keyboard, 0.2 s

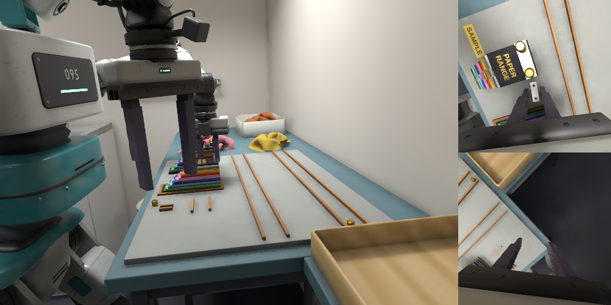R -101 136 408, 0 100 0, -72 0 -69, 68. L -75 270 801, 0 100 0, 100 0 -8, 30. Base. Camera 294, -2 26 97, 100 7 0

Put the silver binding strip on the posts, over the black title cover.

L> f1 x21
